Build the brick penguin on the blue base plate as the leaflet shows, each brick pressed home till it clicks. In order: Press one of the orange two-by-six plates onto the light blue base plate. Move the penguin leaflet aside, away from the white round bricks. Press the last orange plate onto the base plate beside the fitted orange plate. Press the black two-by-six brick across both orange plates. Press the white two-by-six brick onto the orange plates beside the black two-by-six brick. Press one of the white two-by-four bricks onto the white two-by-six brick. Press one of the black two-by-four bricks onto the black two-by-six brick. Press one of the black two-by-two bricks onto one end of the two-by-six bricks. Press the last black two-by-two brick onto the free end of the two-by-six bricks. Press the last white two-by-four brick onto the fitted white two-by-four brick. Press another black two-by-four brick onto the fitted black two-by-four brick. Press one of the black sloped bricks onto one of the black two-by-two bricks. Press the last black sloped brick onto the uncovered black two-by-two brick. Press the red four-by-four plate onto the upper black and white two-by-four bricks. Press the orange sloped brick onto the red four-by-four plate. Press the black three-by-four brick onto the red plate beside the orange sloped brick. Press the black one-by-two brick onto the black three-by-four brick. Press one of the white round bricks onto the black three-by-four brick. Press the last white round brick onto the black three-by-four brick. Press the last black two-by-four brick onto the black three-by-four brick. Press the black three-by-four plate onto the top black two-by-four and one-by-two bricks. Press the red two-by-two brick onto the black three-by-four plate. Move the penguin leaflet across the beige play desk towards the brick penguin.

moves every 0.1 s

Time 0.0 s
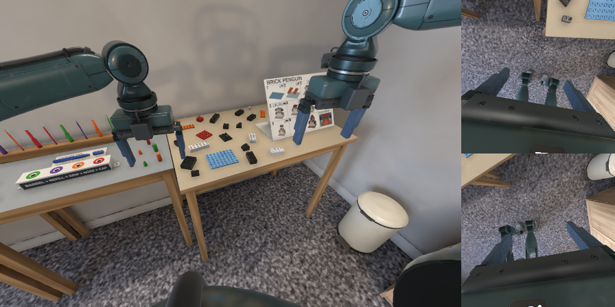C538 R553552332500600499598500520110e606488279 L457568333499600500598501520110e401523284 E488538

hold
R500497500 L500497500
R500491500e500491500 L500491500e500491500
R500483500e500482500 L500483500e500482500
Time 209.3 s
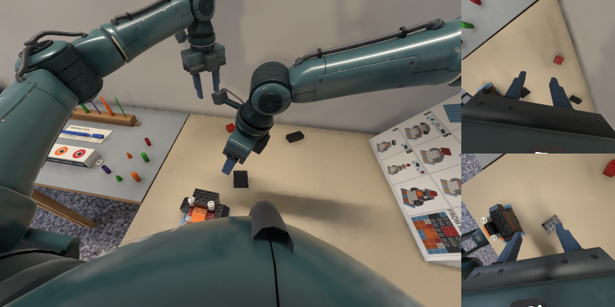C550 R506586321475596512544500590073e589511295 L484572375501600500581499559049e432532323 E510550

R545500540500515500500
R545500541500515500500e523504489
R544499541500516500500
R544499540500517499500
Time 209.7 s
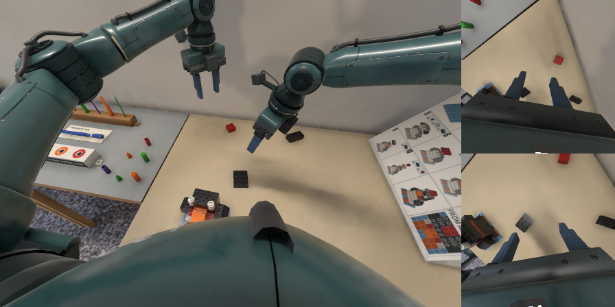C550 R525585338478596518563500577081e599513291 L484572375501600500581499559049e432532323 E510550

R544502539500517500500
R544505539501516500500e508507497
R544510539501515500500e505508499
R543514539500515499500
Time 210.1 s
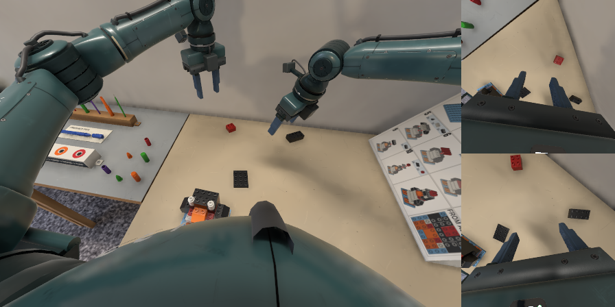C550 R543588355483596522580500560081e603516289 L484572375501600500581499559049e432532323 E510550

R541523536500514499500
R537530534500512500500
R534537531501510500500
R530540527501509500500e490527511
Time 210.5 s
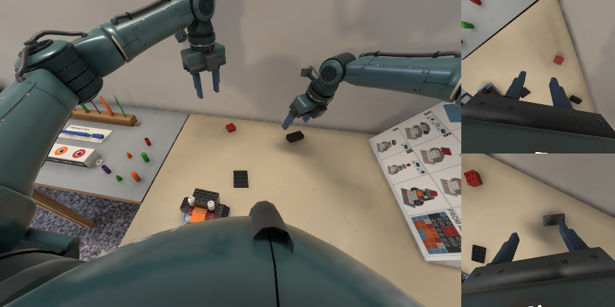C550 R560599370487596524589500545081e601526292 L484572375501600500581499559049e432532323 E510550

R522538520500506500500e489524509
R513531512
R505518505
hold
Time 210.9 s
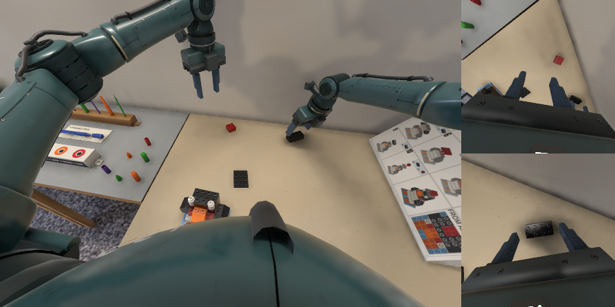C550 R567612375489596525592500540081e598535295 L484572375501600500581499559049e432532323 E510550

R499500501
hold
hold
R500505500500503500500
R500510501500505500500
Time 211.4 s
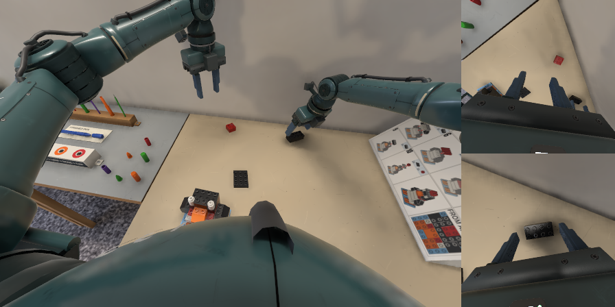C550 R567613376489596525592500539081e598535295 L484572375501600500581499559049e432532323 E510550

R500515501500504500500
R500514500
R501511500
R500507500
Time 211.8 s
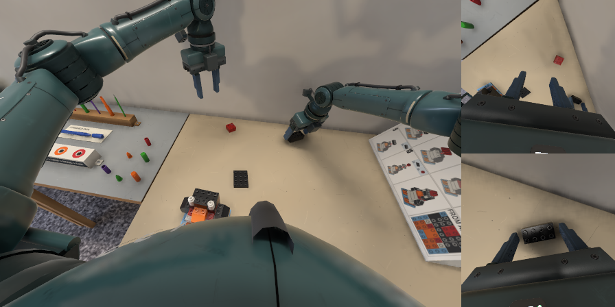C550 R567618376490596526593500535081e597538296 L484572375501600500581499559049e432532323 E510550

hold
hold
R500500500500500500460
R500500500500500500460
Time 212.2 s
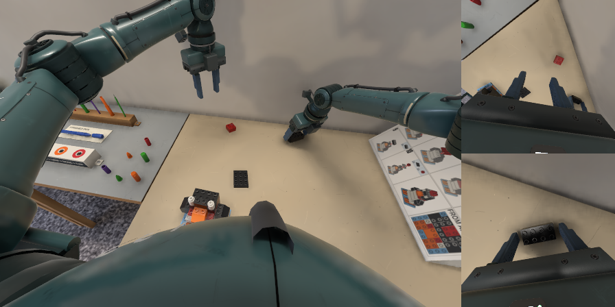C550 R567619376490596526593500535076e596539296 L484572375501600500581499559049e432532323 E510550

R500500500500500500460
R500500500500500500460
R500500500500500500490
R500500500500500500490
R500499500500500500490
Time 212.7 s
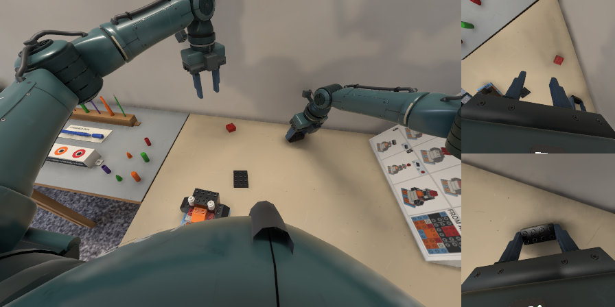C550 R567619376490596526593500535063e596539296 L484572375501600500581499559049e432532323 E510550

R500495500
R500490500
R500483500
R501480500
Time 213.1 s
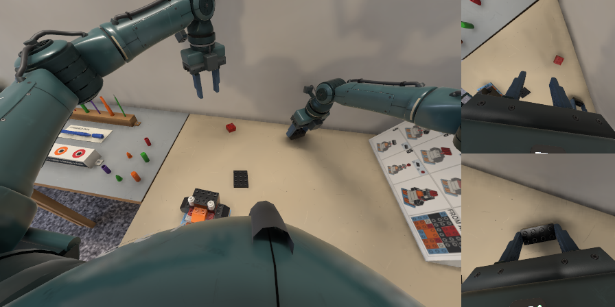C550 R566614376490596526593500536063e597537295 L484572375501600500581499559049e432532323 E510550

R501486500
R500495500e499493500 Le500501500
Re499496501 Le500497500
hold
